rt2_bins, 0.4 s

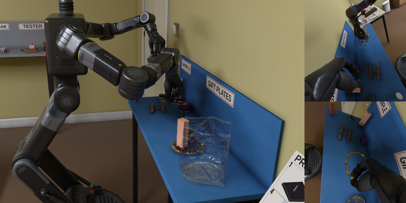R 427 -190 151, -22 -27 -94, 59 73 -35, 4, tips 15 38 124, 23 58 125, 7 56 126, -10 40 63, -21 39 57. L 450 202 283, 0 0 -100, -34 94 0, 14, tips 15 -32 125, 24 -62 125, 6 -61 125, -10 -40 66, -21 -39 60. Base. Camera 41 -1552 648, 21 92 -33, 98 -22 1

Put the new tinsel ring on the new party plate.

0 127 58 157 116 137 98 255 128 128 128 128 128 128 128 128 128 128 128 128 128 128 128 128 128 128 128 128 128 216 128 128 128 128 128 128 128 128 128 128 128 128 128 128 128 128 128 128
